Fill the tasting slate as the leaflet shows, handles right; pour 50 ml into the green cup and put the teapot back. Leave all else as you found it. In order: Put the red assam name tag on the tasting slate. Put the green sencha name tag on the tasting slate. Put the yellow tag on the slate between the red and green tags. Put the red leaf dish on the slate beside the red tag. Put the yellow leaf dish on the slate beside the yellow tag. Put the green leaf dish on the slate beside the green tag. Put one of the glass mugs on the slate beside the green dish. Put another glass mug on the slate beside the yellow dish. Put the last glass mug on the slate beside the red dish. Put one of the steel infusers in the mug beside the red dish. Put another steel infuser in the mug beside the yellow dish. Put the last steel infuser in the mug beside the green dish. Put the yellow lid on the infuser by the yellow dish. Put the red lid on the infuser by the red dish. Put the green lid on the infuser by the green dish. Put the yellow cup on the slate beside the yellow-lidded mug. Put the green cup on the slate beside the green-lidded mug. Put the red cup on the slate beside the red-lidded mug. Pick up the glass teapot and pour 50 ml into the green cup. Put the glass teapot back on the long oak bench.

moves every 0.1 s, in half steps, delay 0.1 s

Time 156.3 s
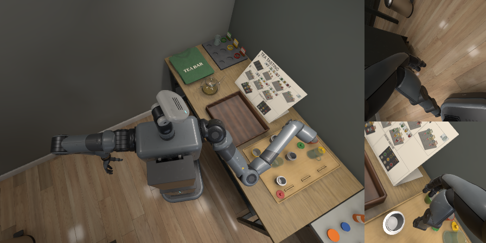C565 R653752349500600500560499580069t517504624i527590625m506589625r487540567e568728280 L352829307553585493572460557096t517513622i529394623m506393625r482393621e341693307

R576496451498538499500
R575496453498538499500
R575496453499538497500
R577496454499538497500
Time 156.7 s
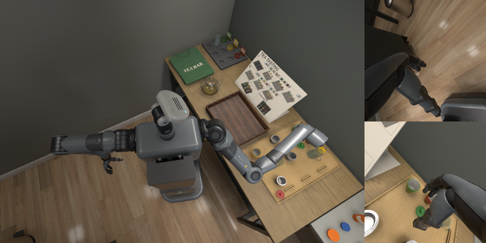C565 R670751338500600500580500560069t517504624i527590625m506589625r487540567e573725284 L352829307553585493572460557096t517513622i529394623m506393625r482393621e341693307

R577496454498538499500
R574496455498536499500
R574496455499536497500
R571500457499536497500
